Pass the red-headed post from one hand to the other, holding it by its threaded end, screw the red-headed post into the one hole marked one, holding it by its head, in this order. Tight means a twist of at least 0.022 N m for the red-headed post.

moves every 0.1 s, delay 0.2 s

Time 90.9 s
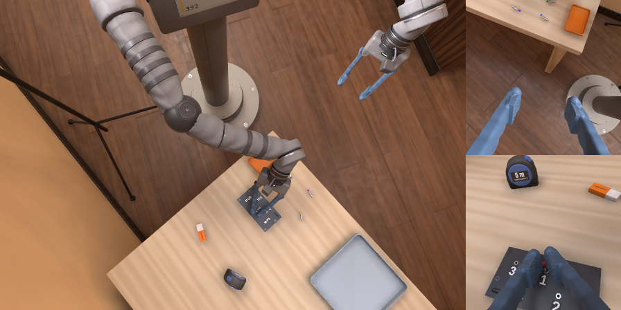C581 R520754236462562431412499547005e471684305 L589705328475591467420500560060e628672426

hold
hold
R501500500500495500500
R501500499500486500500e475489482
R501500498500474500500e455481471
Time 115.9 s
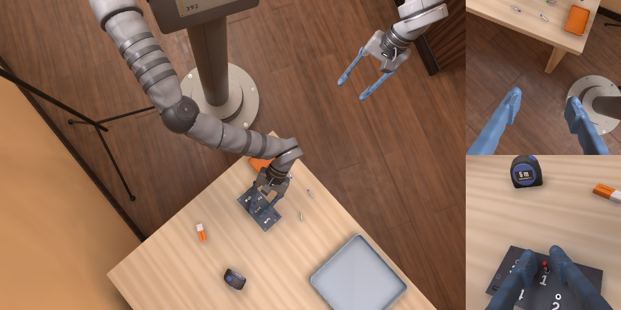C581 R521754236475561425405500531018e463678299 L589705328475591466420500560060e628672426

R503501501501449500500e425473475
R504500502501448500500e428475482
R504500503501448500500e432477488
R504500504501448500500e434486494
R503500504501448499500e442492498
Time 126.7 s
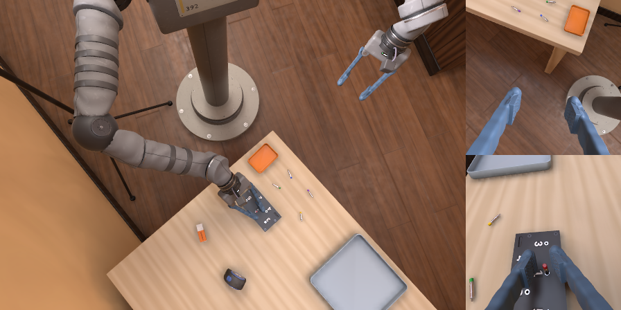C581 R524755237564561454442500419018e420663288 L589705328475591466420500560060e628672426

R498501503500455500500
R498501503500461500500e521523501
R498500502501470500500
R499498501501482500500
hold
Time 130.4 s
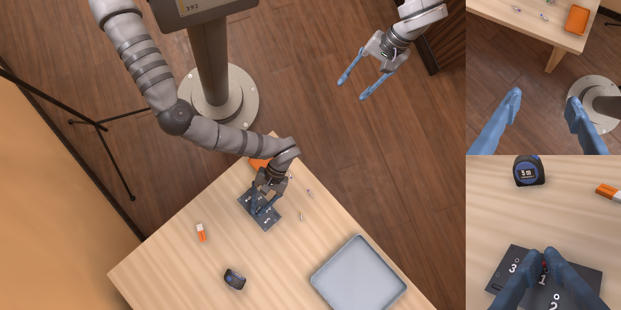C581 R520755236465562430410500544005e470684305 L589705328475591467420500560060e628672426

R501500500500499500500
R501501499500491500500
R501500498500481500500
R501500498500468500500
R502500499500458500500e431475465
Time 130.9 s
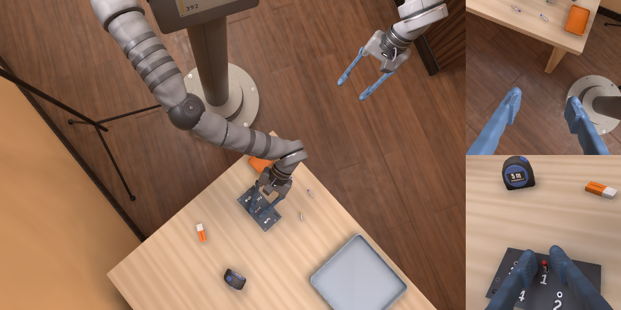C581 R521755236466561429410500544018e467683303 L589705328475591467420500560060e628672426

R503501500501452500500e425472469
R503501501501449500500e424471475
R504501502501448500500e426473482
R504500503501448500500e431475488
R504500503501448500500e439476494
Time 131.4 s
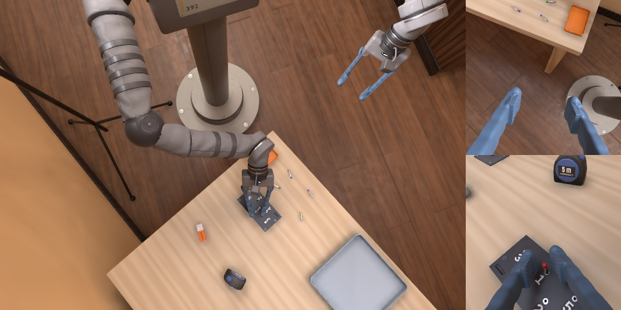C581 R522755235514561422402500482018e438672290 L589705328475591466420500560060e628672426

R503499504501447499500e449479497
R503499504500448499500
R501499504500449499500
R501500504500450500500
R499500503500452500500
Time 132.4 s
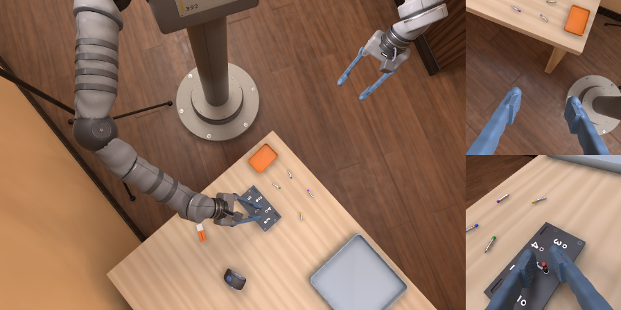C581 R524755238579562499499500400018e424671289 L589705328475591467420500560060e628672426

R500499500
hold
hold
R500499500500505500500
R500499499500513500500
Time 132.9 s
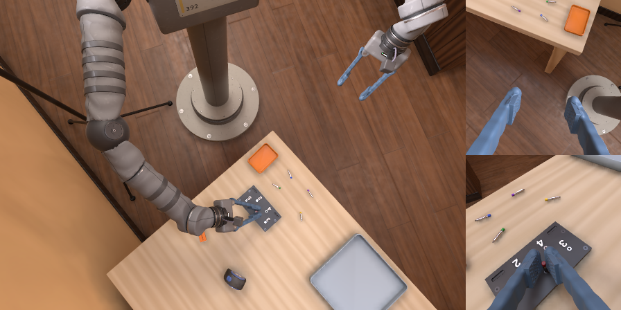C581 R523755238579562506508500400005e426672289 L589705328475591467420500560060e628672426

R500500498500524500500
R500499498500534500500
R500499497500541499500
R499499497500543499500e496487499
R499499497501544499500e508495499
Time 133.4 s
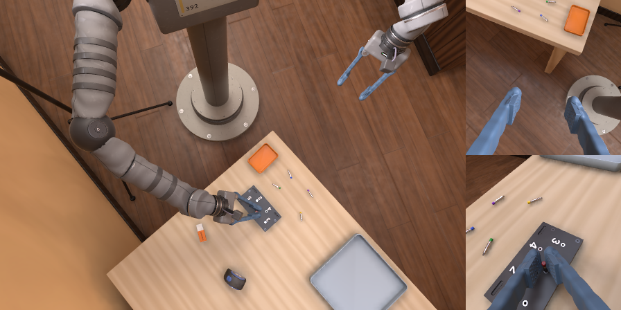C581 R523755237575562477471499404005e417666289 L589705328475591467420500560060e628672426

R498499497501544500500
R498500498501544500500
R498500498500545501500
R498500498500545501500
R498500498500545501500
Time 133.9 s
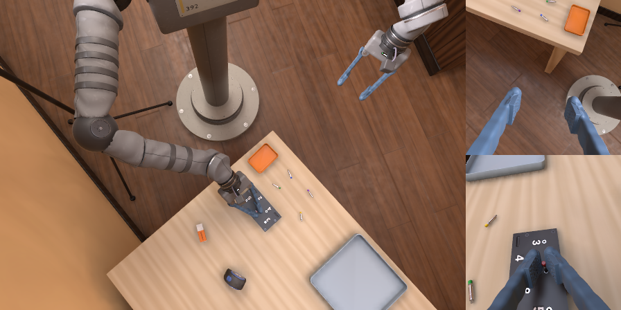C581 R522755236546561436419501442005e425667288 L589705328475591467420500560060e628672426

R497500498500545500500
R497500499500545500500e564523516
R497500499499545500500e568523521
R497500499499545500500e571523528
R498500500499541500500
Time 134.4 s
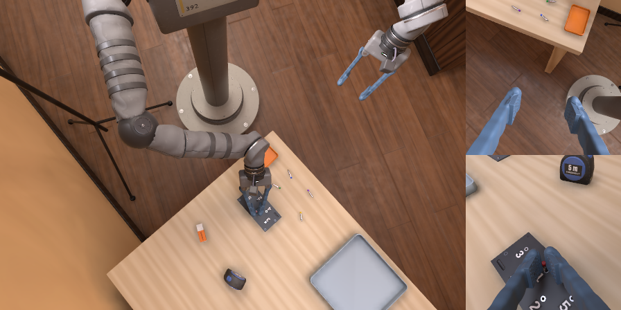C581 R521755236497562422400500504005e449676293 L589705328475591467420500560060e628672426

R498500500500534500512
R498500501500524500500
hold
hold
hold
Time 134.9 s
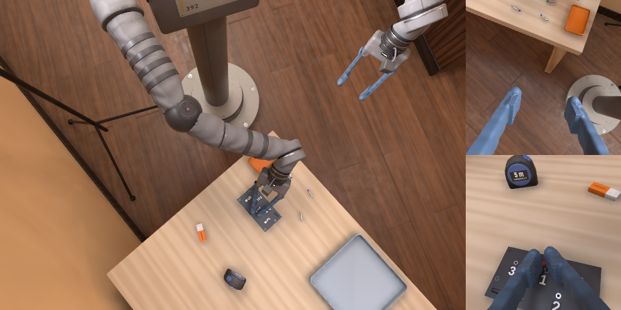C581 R520755236462562431412500548014e471683305 L589705328475591467420500560060e628672426

R501501500499494500500
R502501499499485500500
R502500498500473500500
R502500498500462500500e437477466
R502500499501454500500e427473467
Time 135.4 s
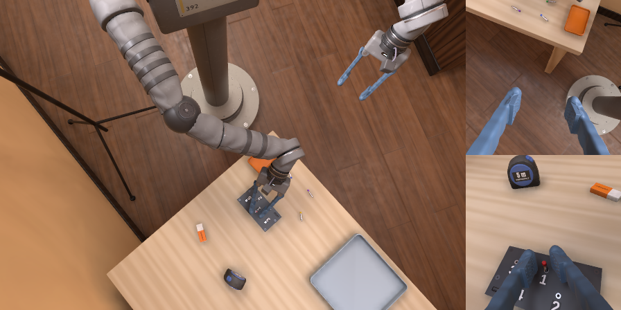C581 R521755236472561426406500535018e464682301 L589705328475591467420500560060e628672426

R502501501501450500500e424472472
R503501502501449500500e425473479
R504501503501448500500e430475486
R504500503501448500500e436476492
R504500504501447499500e445478496
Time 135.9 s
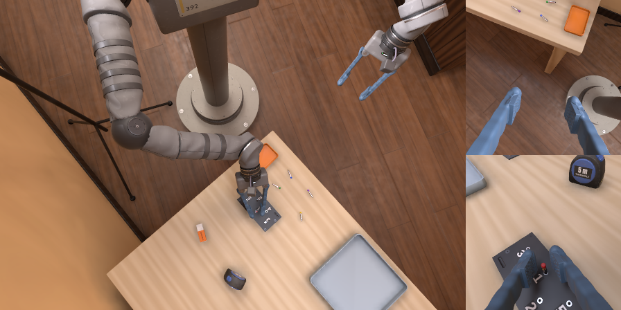C581 R522755236526561425406499467018e435671289 L589705328475591466420500560060e628672426

R503500504501447499500e456483499
R502500504500448500500
R501500504500450500500
R500500504500452500500
R499500503501455500500
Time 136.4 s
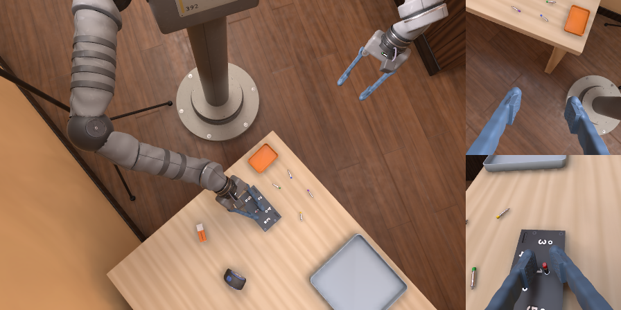C581 R524755237570561463453499412018e418664288 L589705328475591466420500560060e628672426

R498500503501460500500
R498500502501469500500
R498499502500481500500
hold
hold
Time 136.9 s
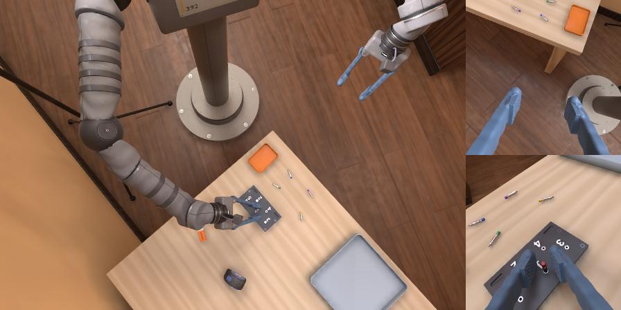C581 R523755238579562503505500400018e424672289 L589705328475591467420500560060e628672426

hold
hold
R501501500501500500500
R502501500501500500482
hold
hold
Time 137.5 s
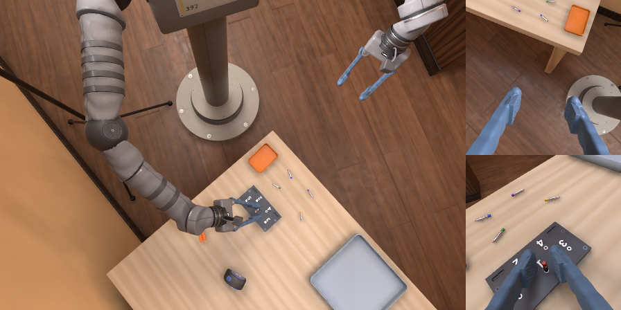C581 R523755238579562506507500400018e425672289 L589705328475591467420500560060e628672426

hold
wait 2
R499500500500501500500
R499500499500508500500
R499500499500517500500
R500500498500528500500
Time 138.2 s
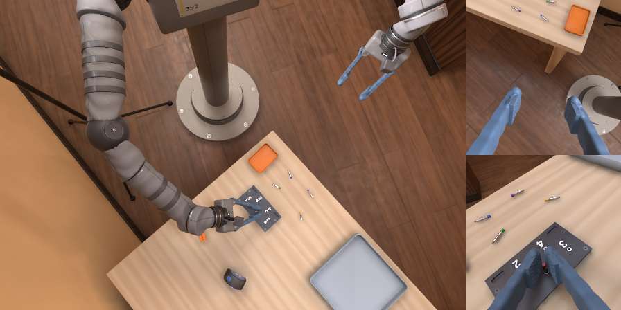C581 R524755238579562504505500400005e425672289 L589705328475591467420500560060e628672426

R500500497500537500500
R499500497500542500500
R499499497500544499500e502487499
R498500498501544500500e513496499
R498500498501544500500e523504499
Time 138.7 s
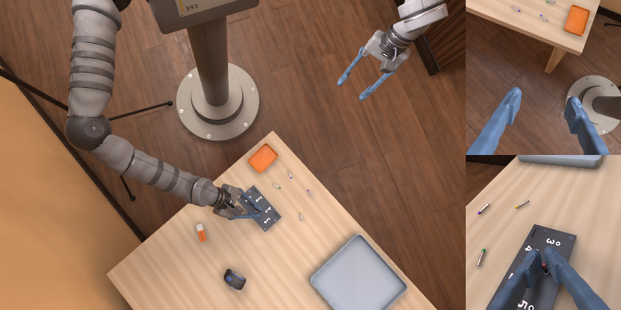C581 R524755237570561464454500411005e418664288 L589705328475591467420500560060e628672426

R498500498501544501500
R497500499500544500500
R497500499500544500500
R498500499500545500500
R498500499500545501500e563521513
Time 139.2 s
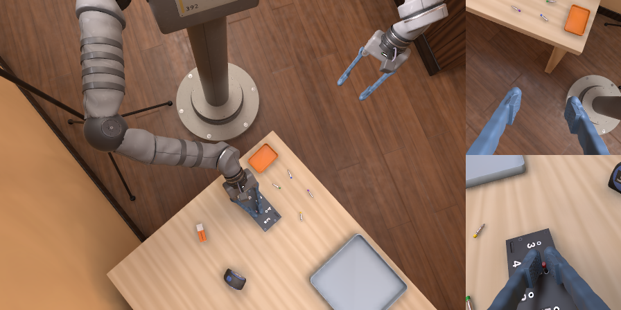C581 R522755236534561429410501457005e431668289 L589705328475591467420500560060e628672426

R498500500500545501500e567522518
R498500500500545500500e569523524
R498500501500544500500e570525531
R498500502500539500500e564523533
R499500502500531500512e554519532
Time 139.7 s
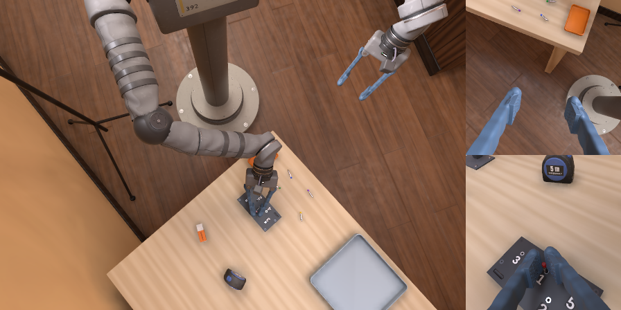C581 R521755236483562423402500522005e458678297 L589705328475591467420500560060e628672426

R500500502499519499500
hold
hold
hold
R500501499500500500500
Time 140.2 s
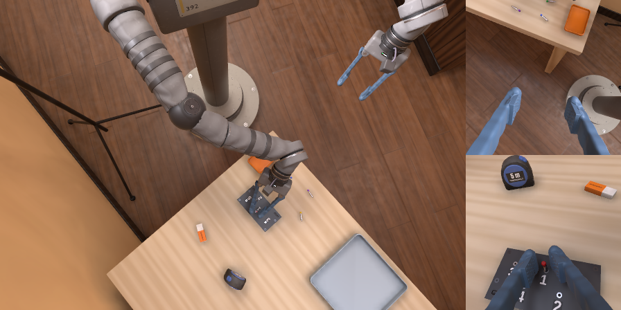C581 R520755236462562431412500548018e472683306 L589705328475591467420500560060e628672426

R500501499500499500500
R501500499500491500500
R502500499500481500500
R502500498500468500500
R502501499500458500500
R502500500501452500500e425472469
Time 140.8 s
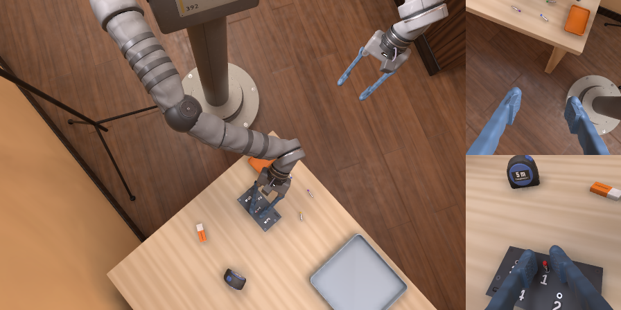C581 R521755236472561426407500536018e463680300 L589705328475591467420500560060e628672426

R503500502501449500500e425471475
R504500502501448500500e428472482
R504500503501448500500e432475488
R504500503501448499500e439478493
R503500504501448499500
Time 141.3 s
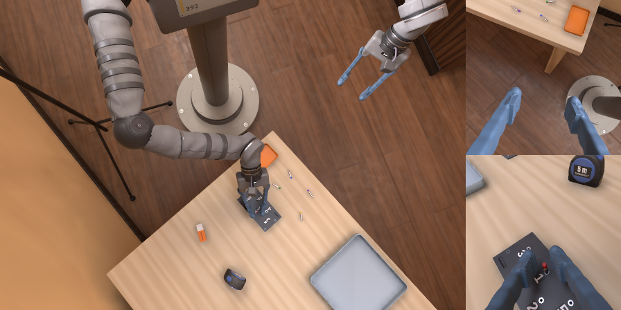C581 R522755236525561425405500468018e433669289 L589705328475591466420500560060e628672426

R503500504500448499500
R501500504500449500500
R500500503500450500500
R499500503500452500500
R498500503501457500500
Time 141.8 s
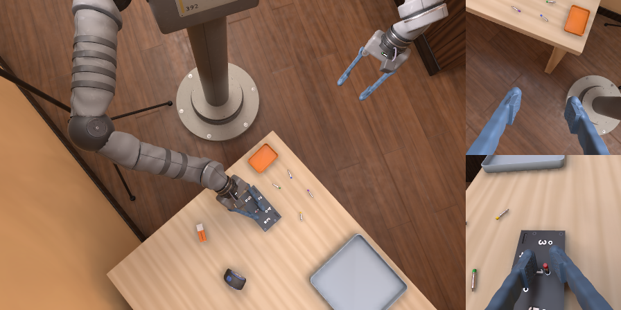C581 R524755237569561462452500412018e418664288 L589705328475591466420500560060e628672426

R498500503501463500482
R499500502501474500500
hold
R500499501
hold
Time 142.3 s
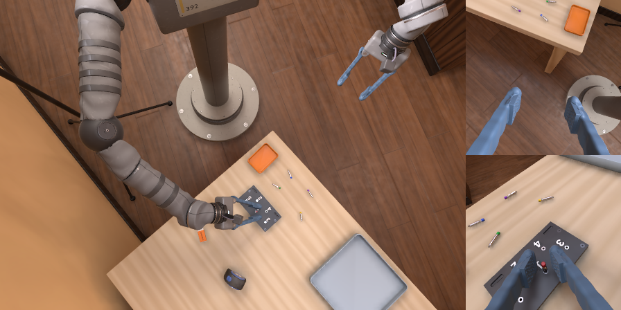C581 R523755238578562504505500400007e425672289 L589705328475591467420500560060e628672426

R500499500500504500500
R500499499500512500500
R500499498500524500500
R500499498500534500500
R500499497500541499500
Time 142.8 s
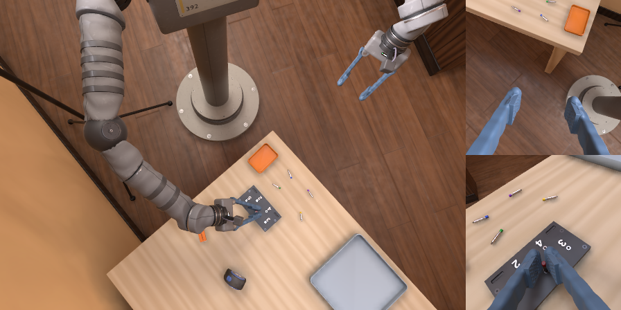C581 R524755238579562499499500400005e421670289 L589705328475591467420500560060e628672426

R499499497500543499500e498483499
R499499497500544500500e511490499
R498499498501544500500e522497499
R498500498501544501500
R497500498500544500500
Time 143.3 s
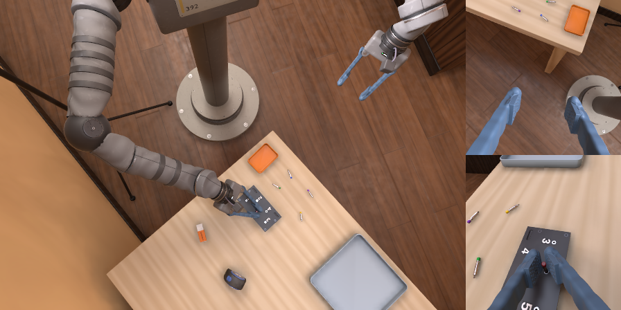C581 R523755237565561454442500419005e420664288 L589705328475591467420500560060e628672426

R497500499500545501500
R497500499500545500500
R497500499500545500500
R497500499500545500500e564522516
R497500500500545501500e568522522
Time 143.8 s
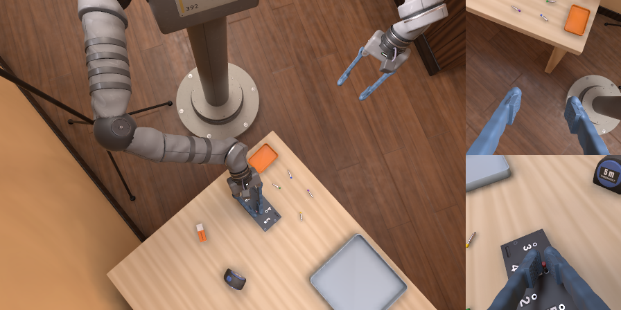C581 R522755236523562425404501471005e439671290 L589705328475591467420500560060e628672426

R498501500500545501500e571524529
R498501501500541500500
R499501502500535500512
R499501502500524500500
hold
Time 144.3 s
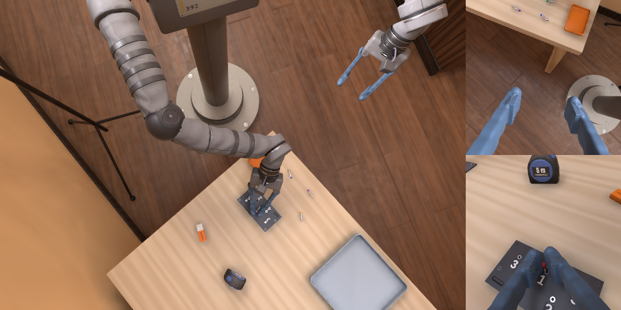C581 R521755236473562426406499534005e466680302 L589705328475591467420500560060e628672426

hold
R500500500499501499500
hold
R500500500
R501500499500494500500
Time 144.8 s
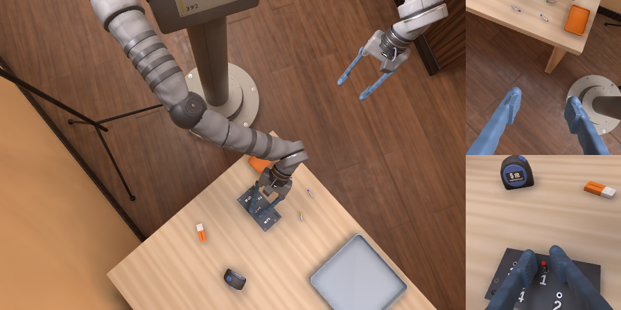C581 R520755236462562431412500548018e472682306 L589705328475591467420500560060e628672426

R501500499500485500500
R501500498500473500500
R502501499500462500500e439476466
R503501499500454500500e430472468
R503501501501450500500e426471473
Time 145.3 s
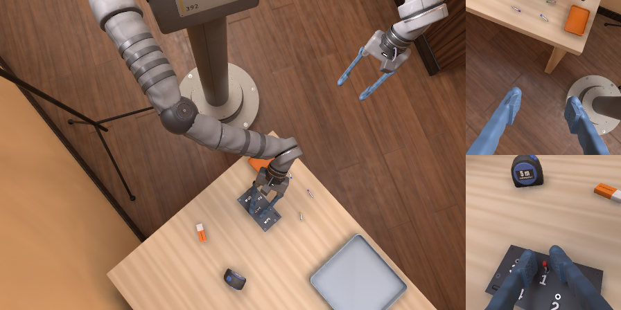C581 R521755236477561425405500530018e459678298 L589705328475591466420500560060e628672426

R503501502501449500500e426473479
R504500503501448500500e430475486
R504500503501448500500e436478491
R504500503501447499500e444481496
R503499504500448499500
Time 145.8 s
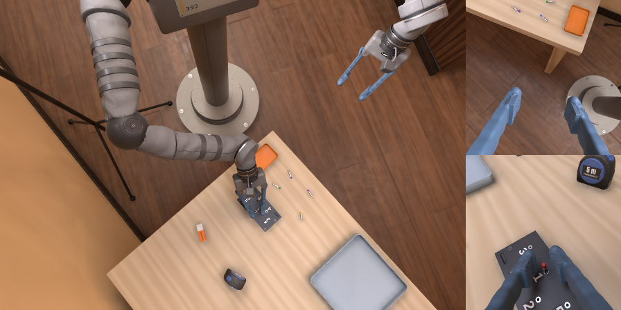C581 R522755236532562428409500460018e431667289 L589705328475591466420500560060e628672426

R502500504500448499500
R501500504500450500500
R499501503501451500500
R498501503501455500500
R497501503500461500500
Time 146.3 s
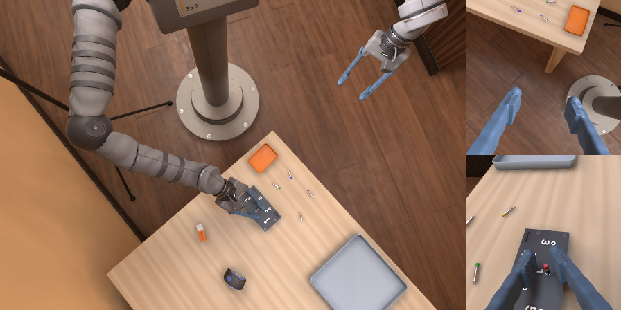C581 R524755237572561468460500408018e418665288 L589705328475591466420500560060e628672426

R498500503500469500500
R499499502500481500500
R500499501
hold
hold
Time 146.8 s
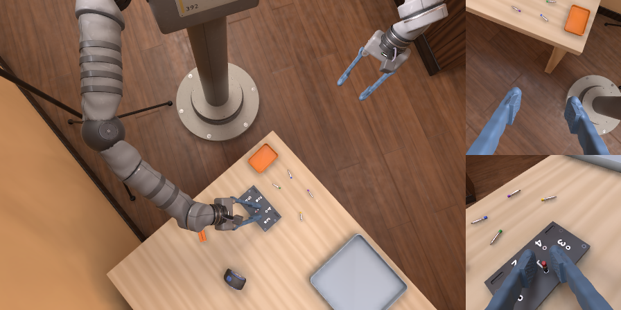C581 R523755238579562505506500400018e424673289 L589705328475591467420500560060e628672426

hold
R500500500500500500482
hold
hold
hold
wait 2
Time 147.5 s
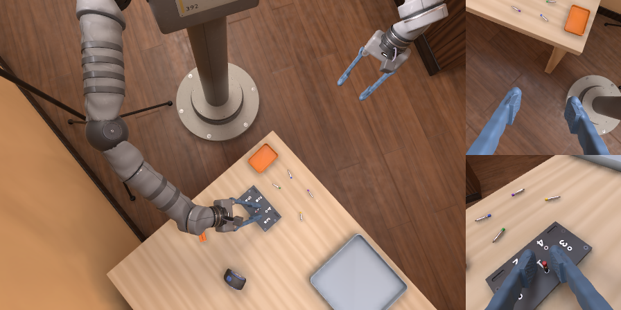C581 R523755238579562506507500400007e425673289 L589705328475591467420500560060e628672426

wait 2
R500500500500502500500e499495499
R500499499500509500500
R500499498500519500500
R501499497500530500500
R500499497500538500500
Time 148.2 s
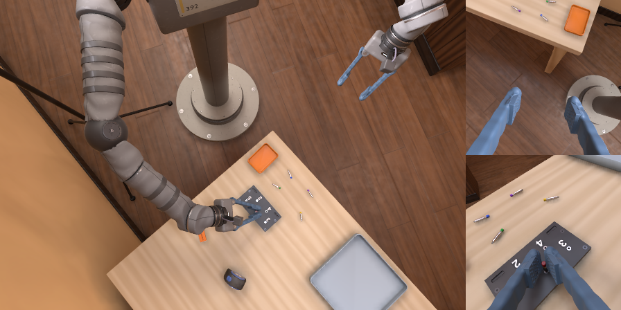C581 R523755238579562501501500400004e422670289 L589705328475591467420500560060e628672426

R500499497501543499500
R499499497501544499500e507485499
R498499497501544500500e519493499
R498499497500544501500e530500499
R498500498500545501500e539506500
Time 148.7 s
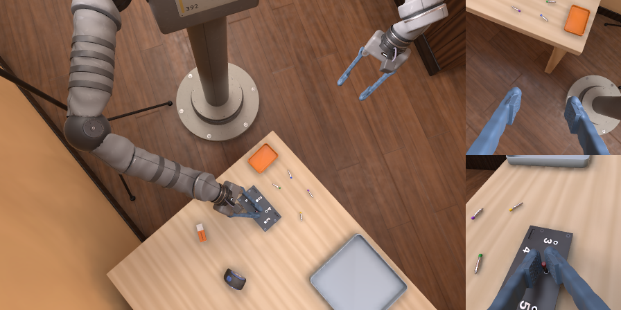C581 R523755237570561462452500412005e418664288 L589705328475591467420500560060e628672426

R498500498500545500500e546512502
R497500498500545500500
R497500499500545500500
R497500499500545500500
R497500500500545500500
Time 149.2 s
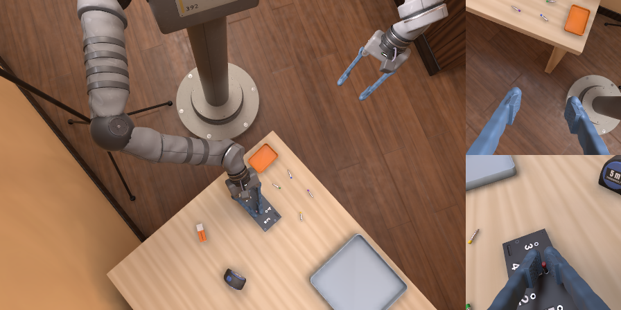C581 R522755236527562426406500466005e438668290 L589705328475591467420500560060e628672426

R498500500500545500500e569524526
R498500501500543500500
R499500501500537500500
R499500502500529500512
R500500502499517500500
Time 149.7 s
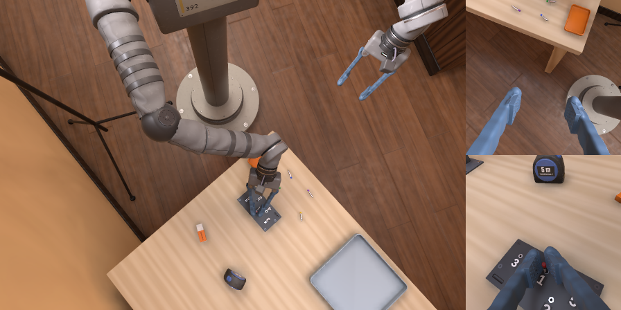C581 R521755236477562425404500530005e465678300 L589705328475591467420500560060e628672426

hold
hold
hold
hold
R500501499500497500500
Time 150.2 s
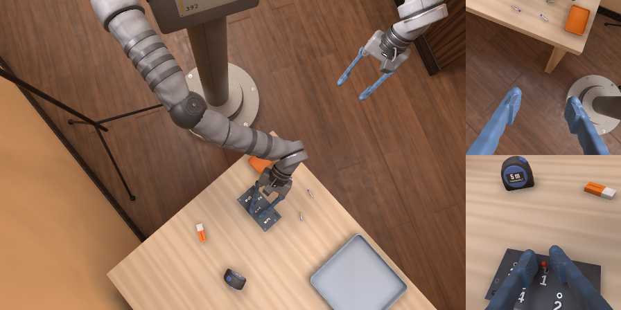C581 R520755236462561431412500548018e473682306 L589705328475591467420500560060e628672426

R501501499500489500500
R501500498500478500500
R502500498500466500500
R502500499501457499500e432471466
R503501500501451500500e427470470
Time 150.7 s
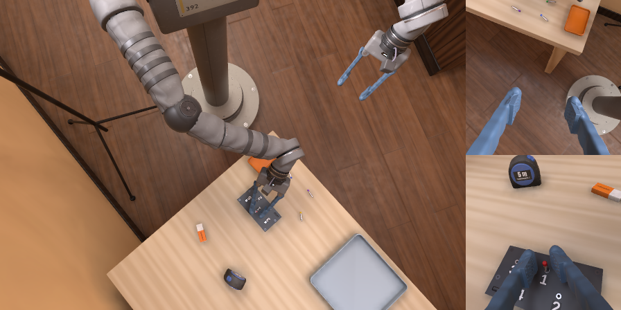C581 R521755236473561425406500534018e462678299 L589705328475591467420500560060e628672426

R503500502501449500500e427471476
R503501503501448500500e429475483
R504500503501448500500e430481489
R503501503501448500500e434490495
R503500503501448499500
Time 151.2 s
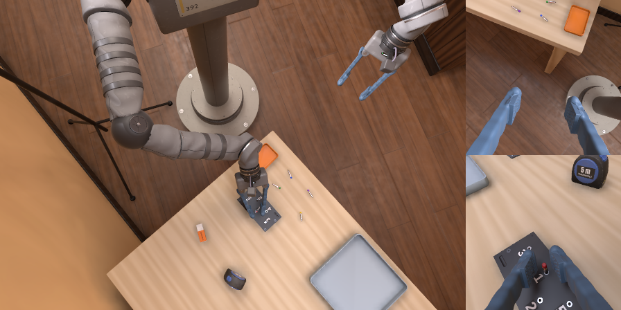C581 R522755236527561426406499465018e433667289 L589705328475591466420500560060e628672426

R502499504500448499500
R502498503500449499500
R501499503500451499500
R499500503501453500500
R498501503501458500500
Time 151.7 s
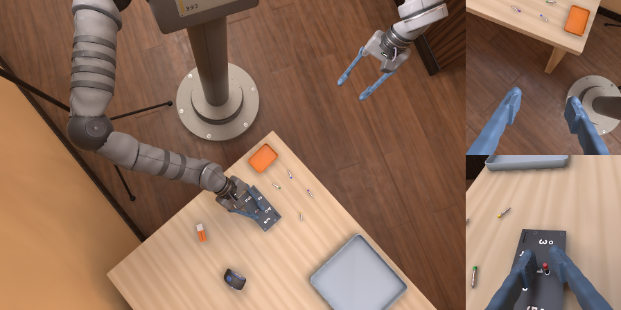C581 R524755237570561464455499411018e418665288 L589705328475591466420500560060e628672426

R498500503500464500482
R498500502500476500500
hold
R500499501
hold
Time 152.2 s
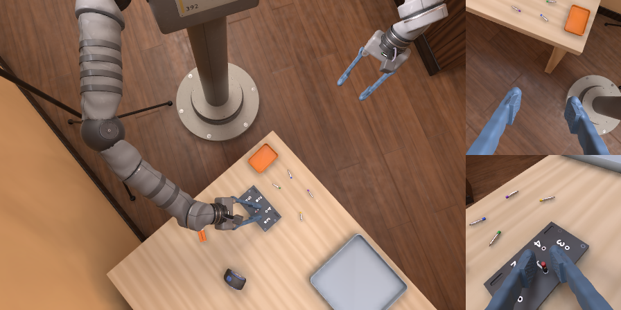C581 R523755238579562504506500400018e425672289 L589705328475591467420500560060e628672426

hold
hold
R500500499500506500500
R500500499500515500500
R500501498500527500500
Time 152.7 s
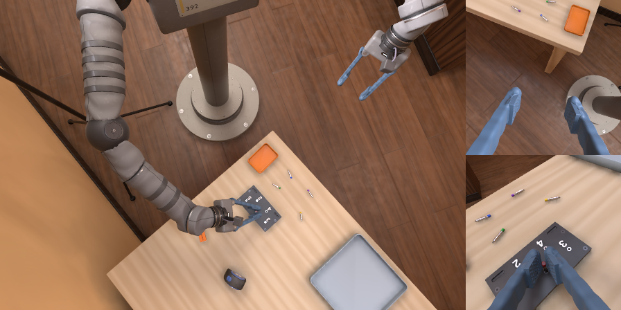C581 R523755238579562505506500400005e425671289 L589705328475591467420500560060e628672426

R500500497500536500500
R500500497501541499500
R499500497501543499500
R498500497501544500500e513493499
R498500497500544500500e524500499
